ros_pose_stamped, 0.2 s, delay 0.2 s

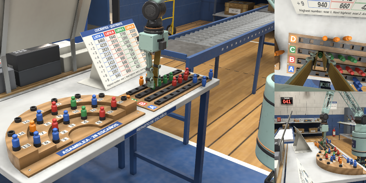R 625 153 891, 0 0 -100, 0 -100 0, 21. Base. Camera -308 1374 1487, 59 -71 -39, -76 -64 0
pose: {position: {x: 0.6248, y: 0.1532, z: 0.8914}, orientation: {x: -1.000, y: -0.001, z: 0.001, w: 0.001}}
gripper: {position: 0.0206}
base: {forward: 0.0000, left: 0.0000, turn_left: 0.000}

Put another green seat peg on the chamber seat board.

pose: {position: {x: 0.6249, y: 0.1568, z: 0.9226}, orientation: {x: -1.000, y: -0.001, z: 0.001, w: 0.001}}
gripper: {position: 0.0109}
base: {forward: 0.0000, left: 0.0001, turn_left: 0.000}
